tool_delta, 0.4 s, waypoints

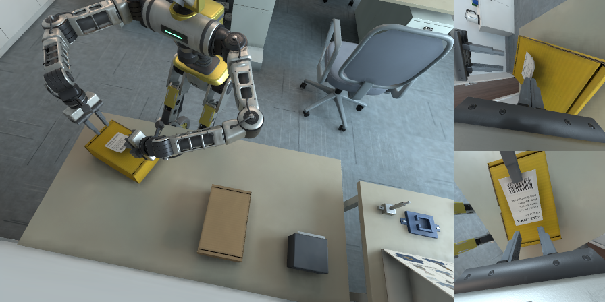R -400 763 486, 26 95 -16, -50 0 -87, 35. L -295 783 427, -74 59 34, 51 81 -29, 0. Base. Camera 916, 8 88 47, 100 -9 0

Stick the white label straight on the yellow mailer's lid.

R517499532500500500500 L501523510500500500500 B500500500
